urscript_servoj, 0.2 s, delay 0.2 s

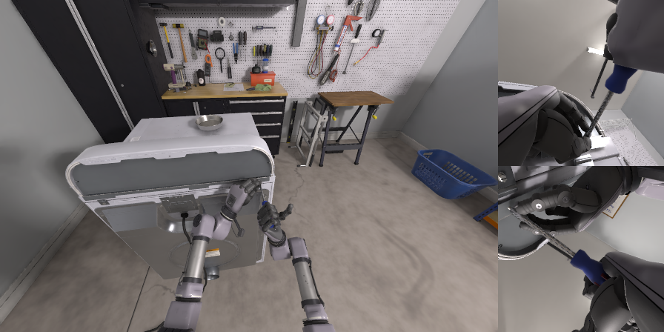R joints 26 -5 65 161 -80 94, 572 -91 960, 19 -39 90, 0 92 39, 16, tips 3 9 123, 21 41 67, 5 40 65, -11 36 62, -27 35 54. L joints 34 -8 68 121 -45 -110, 696 -32 903, 70 -71 -4, -3 3 -100, 6, tips 15 -38 124, 22 -62 125, 5 -56 126, -11 -37 59, -27 -36 54. Torso joints 262. Base. Head 0 40. Camera 243 1 1385, 76 0 -65, 0 -100 0
servoj([0.4512, -0.0948, 1.1293, 2.8120, -1.3949, 1.6469]) # right
rq_move(212) # right
set_thumb([0.003, 0.009, 0.123]) # right
set_index([0.021, 0.041, 0.067]) # right
set_middle([0.005, 0.040, 0.065]) # right
set_ring([-0.011, 0.036, 0.062]) # right
set_little([-0.027, 0.035, 0.054]) # right
servoj([0.5931, -0.1364, 1.1909, 2.1154, -0.7776, -1.9149]) # left
rq_move(240) # left
set_thumb([0.015, -0.038, 0.124]) # left
set_index([0.022, -0.062, 0.125]) # left
set_middle([0.005, -0.056, 0.126]) # left
set_ring([-0.011, -0.037, 0.059]) # left
set_little([-0.027, -0.036, 0.054]) # left
set_torso([0.262])
set_base([0.000, 0.000, 0.0000])
set_head([0.0009, 0.6983])

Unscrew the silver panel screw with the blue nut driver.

servoj([0.4897, -0.0785, 1.0996, 2.7581, -1.4165, 1.6322]) # right
rq_move(206) # right
set_index([0.021, 0.041, 0.059]) # right
set_middle([0.005, 0.043, 0.060]) # right
set_ring([-0.011, 0.038, 0.055]) # right
set_little([-0.028, 0.039, 0.055]) # right
servoj([0.6091, -0.1357, 1.1685, 2.1262, -0.7815, -1.9265]) # left
rq_move(255) # left
set_thumb([0.016, -0.042, 0.123]) # left
set_middle([0.005, -0.054, 0.124]) # left
set_ring([-0.011, -0.036, 0.060]) # left
set_little([-0.027, -0.035, 0.055]) # left
set_base([0.000, 0.000, 0.0004])
